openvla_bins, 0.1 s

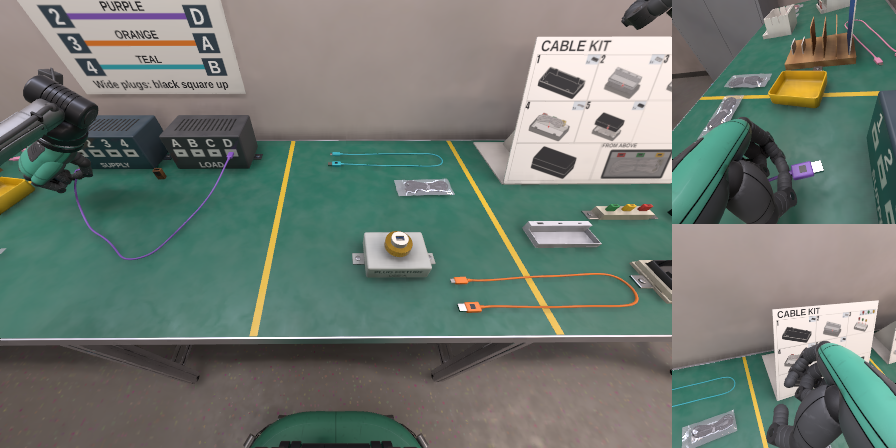R 335 -231 281, -34 39 86, 62 -59 51, 11, tips 17 29 106, 17 65 107, 6 43 74, -10 40 66, -21 39 60. L -578 -96 535, -19 37 91, 85 -40 34, 0, tips 18 -39 107, 20 -49 108, 7 -45 63, -10 -43 55, -22 -42 51. Base. Head 0 35. Camera 388, 0 -65 -76

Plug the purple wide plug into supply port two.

128 128 128 128 128 128 29 128 128 128 128 128 128 128 128 128 128 128 128 128 128 128 127 124 132 129 128 131 0 128 128 128 128 128 128 128 128 128 128 128 128 128 128 128 128 128 128 128 128
